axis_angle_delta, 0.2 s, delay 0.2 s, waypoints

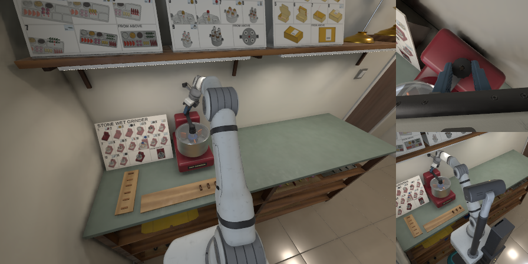R 784 -16 277, 34 31 -89, 67 -74 0, 31. Base. Camera 6 126 731, 75 -21 -63, -27 -96 0

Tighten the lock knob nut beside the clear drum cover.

position: -0.1 0.2 0.1; rotation: -0.01 -0.01 -1.00 41.5; gripper: 2.0
base: 0.0 0.0 0.0
